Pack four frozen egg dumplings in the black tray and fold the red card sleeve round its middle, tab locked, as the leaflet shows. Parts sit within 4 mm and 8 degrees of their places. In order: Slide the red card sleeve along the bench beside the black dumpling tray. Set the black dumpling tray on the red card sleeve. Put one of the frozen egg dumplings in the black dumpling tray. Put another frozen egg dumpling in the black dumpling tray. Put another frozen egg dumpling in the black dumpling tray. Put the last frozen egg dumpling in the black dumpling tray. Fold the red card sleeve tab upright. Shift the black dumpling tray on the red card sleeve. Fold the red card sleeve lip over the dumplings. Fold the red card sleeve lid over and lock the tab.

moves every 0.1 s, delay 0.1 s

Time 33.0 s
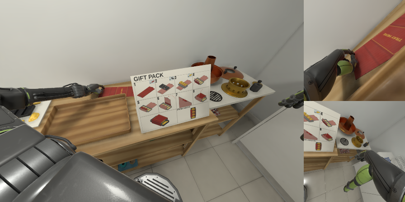C547 R598556289500600500539500592096t515488623i521606624m504606625r487607622l472604602e633545216 L404628388501597523503523403000t532422595i527397623m505460564r490462559l478463555e383545293 E523546

L495481502490500494500i500498500
L497482505490500493500i501493498
L499482508490500493500i502493498
L499482510490500492500e573465550
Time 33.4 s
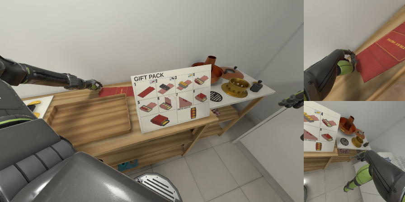C547 R598556289500600500539500592096t515488623i521606624m504606625r487607622l472604602e633545216 L401621389510599508504508400000t532422595i528393622m505460564r490462559l478463555e402521309 E523546

L500483509490500492500i501498499e555488535
L499490503493500495500e528498517
hold
hold
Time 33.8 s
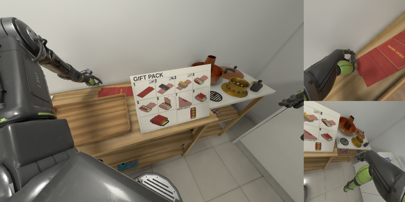C547 R598556288500600500539500592096t515488623i521606624m504606625r487607622l472604602e633545215 L401617391517599499505498400000t532422595i529391621m505460564r490462559l478463555e416518318 E523546

hold
hold
Lt500506508i498500501
Lt497526523i493501501m500499503r500499501
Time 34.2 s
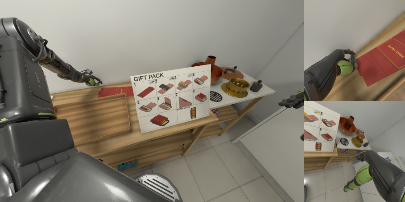C547 R598556289500600500539500592096t515488623i521606624m504606625r487607622l472604602e633545215 L401617391517599499505498400000t532423596i529390622m505460564r490462559l478463555e417518318 E523546

Lt490564531i491503502m501498507r500499503l500500501
Lt487576522i492504502r500498506l501499503
Lt487556509i493503501m501499505
Lt490535497m500498504l501500502
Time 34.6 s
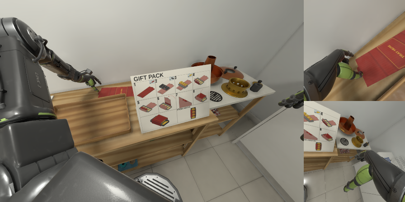C547 R598556289500600500539500592096t515488623i521606624m504606625r487607622l472604602e633545216 L401617391517599499505498400055t521496627i518393624m506458571r490461564l479462557e417518318 E523546

Lt495517496i497501500l500500501
Lr500499502l500500501
hold
Ll501499501
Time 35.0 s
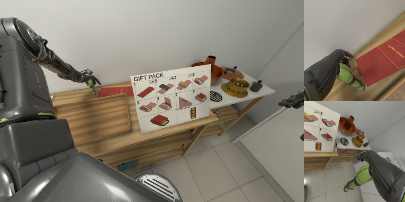C547 R598556289500600500539500592096t515488623i521606624m504606625r487607622l472604602e633545215 L401617391517599499505498400071t516512623i516394624m506457574r490460566l478462558e417518318 E523546

Lt499490501i499515502l500499501
Lt499488501i499518498
Lt500487501i500515496
Lt500490497i500512486
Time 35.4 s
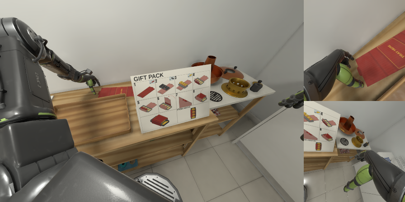C547 R598556289500600500539500592096t515488623i521606624m504606625r487607622l472604602e633545215 L401617391517599499505498400051t515501624i515412623m506457574r490459566l478461559e417518318 E523546

Lt500489490i501510485
Lt501487483i500504493
Lt501491485i501502495
Lt500494500i501506497r500500499
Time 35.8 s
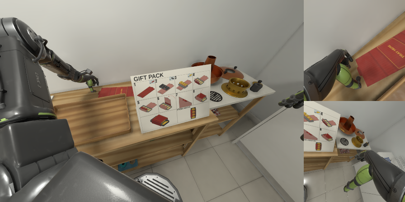C547 R598556289500600500539500592096t515488623i521606624m504606625r487607622l472604602e633545215 L401617391517599499505498400032t516486610i515420611m506457574r490459566l478461559e417518318 E523546

Lt499504505i501501497r500501500
Lt500500499i500499500
Lt500499494i500498500
hold
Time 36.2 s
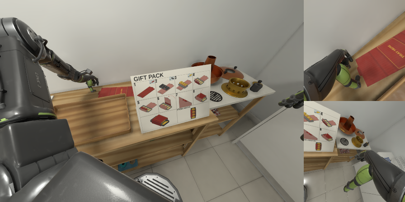C547 R598556289500600500539500592096t515488623i521606624m504606625r487607622l472604602e633545215 L401617391517599499505498400030t516484609i516422608m506457574r490460566l478461559e417518318 E523546

Lt500499497r500499500
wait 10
L500500499
L500504499e494504498
L500509499e490508498
L500512499e492510500
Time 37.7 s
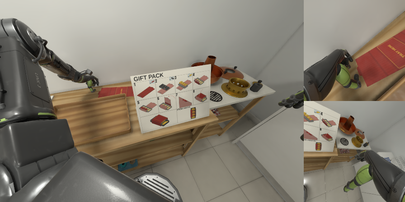C547 R598556289500600500539500592096t515488623i521606624m504606625r487607622l472604602e633545215 L401618391517599499505498400029t516484607i516423607m506457574r490460566l478461559e414520317 E523546

L500515499e493512501
L501513499
L500508499
L500502499
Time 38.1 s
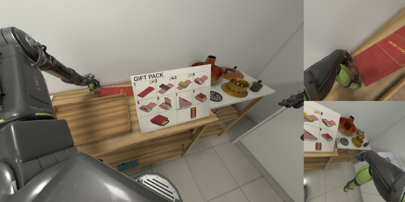C547 R598556289500600500539500592096t515488623i521606624m504606625r487607622l472604602e633545215 L401624391517599499505498400029t516484607i516423607m506457574r490460566l478461559e412524318 E523546

L501500498
hold
hold
hold
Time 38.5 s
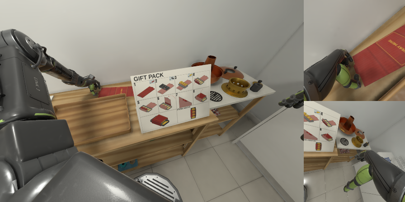C547 R598556289500600500539500592096t515488623i521606624m504606625r487607622l472604602e633545216 L401625391517599499505498400029t516484607i516423607m506457574r490460566l478461559e412525318 E523546

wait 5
L500501498500498500500
L499503497500497500500
L498504496500497500500
L499503496500497500500
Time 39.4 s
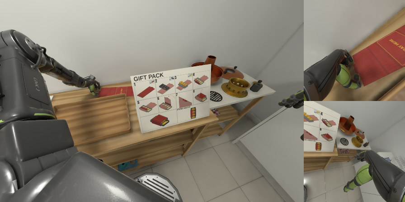C547 R598556289500600500539500592096t515488623i521606624m504606625r487607622l472604602e633545216 L400627390517599499508498400029t516484607i516423607m506457574r490460566l478461559e411525317 E523546

L499503498
L500504499
L500504499
L500503499
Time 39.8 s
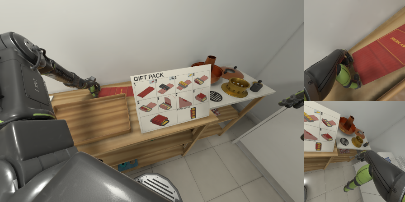C547 R598556289500600500539500592096t515488623i521606624m504606625r487607622l472604602e633545216 L400629390517599500510498400029t516484607i516423607m506457574r490460566l478461559e410526317 E523546

L500498499
hold
hold
hold
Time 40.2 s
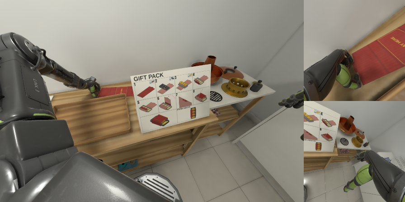C547 R598556289500600500539500592096t515488623i521606624m504606625r487607622l472604602e633545215 L400629390517599499510498400029t516484607i516423607m506457574r490460566l478461559e410526317 E523546

hold
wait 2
L501499499501501500500
L501499500503501500500
L502500501
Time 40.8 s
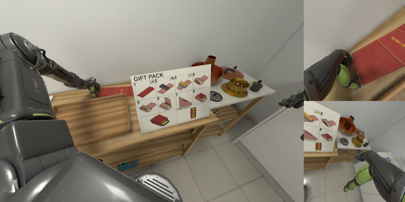C547 R598556289500600500539500592096t515488623i521606624m504606625r487607622l472604602e633545216 L400629390517599500509499400029t516484607i516423607m506457574r490460566l478461559e408527316 E523546

hold
L501500500
L501500500
L501500500
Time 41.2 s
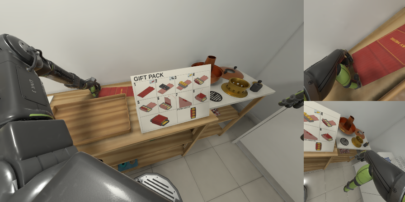C547 R598556289500600500539500592096t515488623i521606624m504606625r487607622l472604602e633545216 L401629391517599502509500400029t516484607i516423607m506457574r490460566l478461559e408527316 E523546

hold
hold
hold
L501501500498500499500
L501501500496501499500
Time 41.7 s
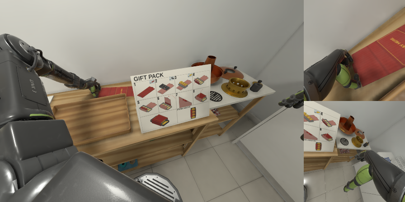C547 R598556289500600500539500592096t515488623i521606624m504606625r487607622l472604602e633545216 L401629391518598501509499400029t516484607i516423607m506457574r490460566l478461559e410527317 E523546

hold
hold
Li500498501
Li499498501
